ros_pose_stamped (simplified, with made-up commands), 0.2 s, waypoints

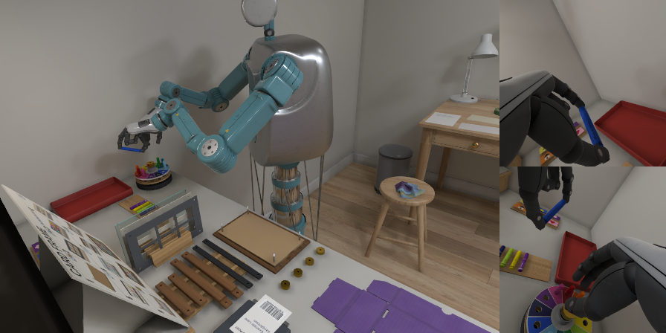R 535 -46 1012, 2 23 -97, 93 36 10, 24, tips 15 27 124, 24 67 125, 7 66 125. L 583 88 1049, 48 -16 -86, -85 -34 -41, 44, tips 15 -6 125, 16 -86 126, 7 -45 63. Base. Camera 235 1212 1496, -6 -89 -46, -99 11 -8
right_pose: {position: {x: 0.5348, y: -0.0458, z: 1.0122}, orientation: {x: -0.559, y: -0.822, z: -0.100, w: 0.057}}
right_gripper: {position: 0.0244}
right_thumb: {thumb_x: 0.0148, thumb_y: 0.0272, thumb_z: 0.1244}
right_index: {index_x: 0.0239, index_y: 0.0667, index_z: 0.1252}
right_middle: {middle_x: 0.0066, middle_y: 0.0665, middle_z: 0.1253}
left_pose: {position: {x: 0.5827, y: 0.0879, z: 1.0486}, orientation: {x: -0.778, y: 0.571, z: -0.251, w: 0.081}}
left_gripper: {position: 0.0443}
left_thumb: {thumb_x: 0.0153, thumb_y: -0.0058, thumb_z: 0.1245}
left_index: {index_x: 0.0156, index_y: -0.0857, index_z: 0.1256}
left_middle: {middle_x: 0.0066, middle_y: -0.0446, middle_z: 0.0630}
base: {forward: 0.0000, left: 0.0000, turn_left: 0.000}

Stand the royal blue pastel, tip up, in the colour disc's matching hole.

right_pose: {position: {x: 0.5291, y: -0.0093, z: 1.0467}, orientation: {x: -0.416, y: -0.893, z: -0.128, w: 0.112}}
right_gripper: {position: 0.0246}
right_thumb: {thumb_x: 0.0148, thumb_y: 0.0273, thumb_z: 0.1244}
right_index: {index_x: 0.0235, index_y: 0.0675, index_z: 0.1252}
right_middle: {middle_x: 0.0065, middle_y: 0.0672, middle_z: 0.1253}
left_pose: {position: {x: 0.5321, y: 0.0932, z: 1.0469}, orientation: {x: -0.684, y: 0.651, z: -0.263, w: 0.198}}
left_gripper: {position: 0.0294}
left_thumb: {thumb_x: 0.0161, thumb_y: -0.0186, thumb_z: 0.1244}
left_index: {index_x: 0.0163, index_y: -0.0734, index_z: 0.1253}
left_middle: {middle_x: 0.0066, middle_y: -0.0447, middle_z: 0.0630}
base: {forward: 0.0000, left: 0.0002, turn_left: 0.000}
